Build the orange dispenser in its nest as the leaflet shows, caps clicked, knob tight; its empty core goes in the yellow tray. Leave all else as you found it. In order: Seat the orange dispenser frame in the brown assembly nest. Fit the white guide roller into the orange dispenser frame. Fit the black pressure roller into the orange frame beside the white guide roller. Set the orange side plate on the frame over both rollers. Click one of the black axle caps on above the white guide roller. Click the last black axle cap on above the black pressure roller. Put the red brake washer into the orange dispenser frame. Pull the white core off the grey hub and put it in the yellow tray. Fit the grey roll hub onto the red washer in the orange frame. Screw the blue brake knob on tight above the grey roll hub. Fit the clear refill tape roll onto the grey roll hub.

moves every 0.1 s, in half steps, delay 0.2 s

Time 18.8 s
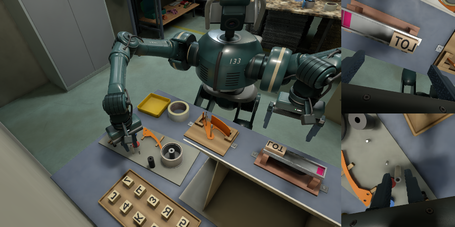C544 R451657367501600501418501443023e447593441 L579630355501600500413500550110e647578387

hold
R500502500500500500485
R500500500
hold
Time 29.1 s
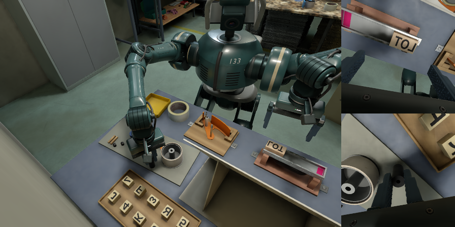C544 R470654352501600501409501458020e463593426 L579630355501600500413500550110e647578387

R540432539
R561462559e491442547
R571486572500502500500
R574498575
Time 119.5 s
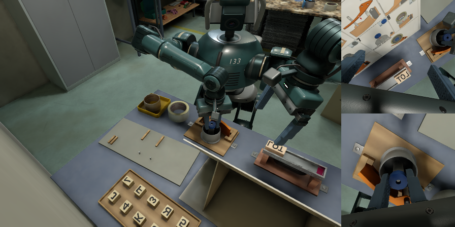C544 R527650382500600501400500501028e471581429 L553600338474597499494500600110e625587365

R502500500500614500500
R502502500500614500500
R500502500500614500500
R500502500500612500500
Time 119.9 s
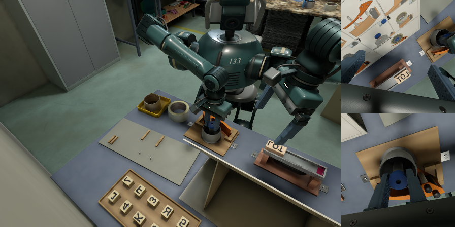C544 R527650382500600501442499582028e478572433 L553600338474597499494500600110e625587365

R502502500500612500500
R502502498500612500500
R502502498500614500500e551472521
R502502500500588500500
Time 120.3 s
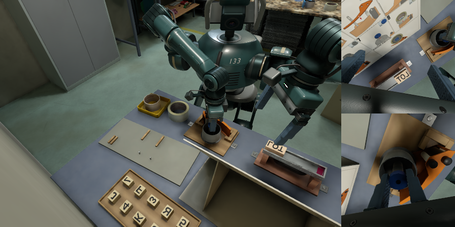C544 R527650382500600501512499599028e483567436 L552600338474597499494500600110e625587365

R500502500500544500500
hold
hold
R500502500500500500510
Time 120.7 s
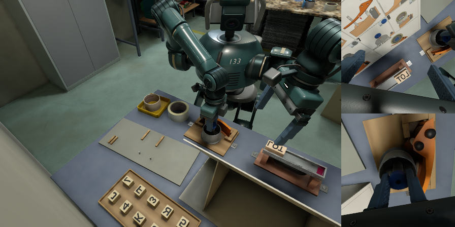C544 R527650382500600501559499581028e491563439 L553600338474597499494500600110e625587365

hold
hold
hold
R500500500500492500500
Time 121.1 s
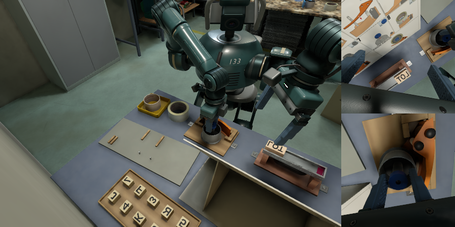C544 R527650382500600501559499581038e491563439 L553600338474597499494500600110e625587365

R500498500500452500500
R500498500500410500500
R500500500500390500500
R500500500500388500500
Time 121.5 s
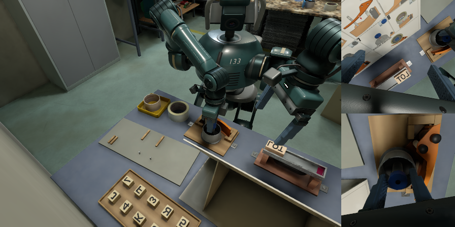C544 R527650382500600501528499596038e487565438 L553600338474597499494500600110e625587365

R500500500500388498500
R500500500500388498500
R500500500500388500500
R500500500500388500500
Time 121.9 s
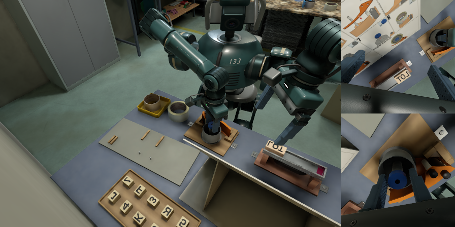C544 R527650382501600501448499585038e478572434 L553600338474597499494500600110e625587365

R500500498498386500500
R500500498498386498500e477528486
R500500500500386498500
R500500500500388500500
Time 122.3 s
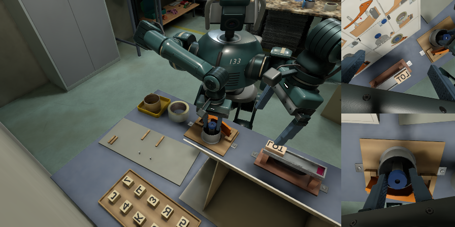C544 R527650382501600501402500519038e472579430 L553600338474597499494500600110e625587365

R500500500500386500500
R500500500500386500500
R500500500500386500500
R500500500500386498500e490524492
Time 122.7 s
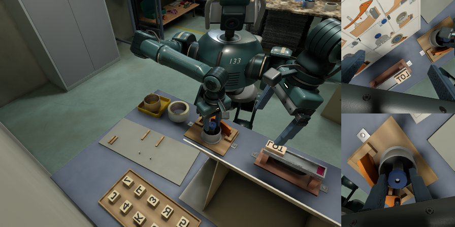C544 R527650382501600502414501448038e469585428 L553600338474597499494500600110e625587365

R500500500500388498500
R500500500498388500500
R500502500498386500500
R500500500500386500500
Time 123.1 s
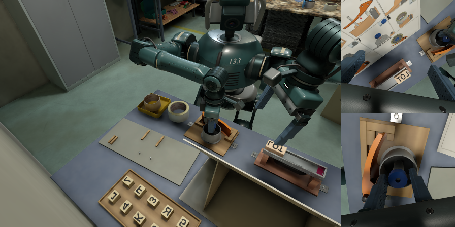C544 R527650382500600501492501400038e466592425 L553600338474597499494500600110e625587365

R500500500500388500500
R500500500500388500500
R500500500500386500500
R500500500500386500500e497518495
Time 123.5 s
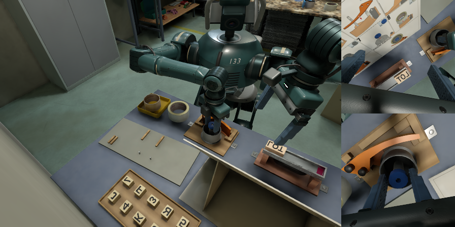C544 R527650382500600501568501427038e465598423 L553600338474597499494500600110e625587365

R500500500500386498500
R500500500500386500500
R500502500500388500500
R500502500500386500500
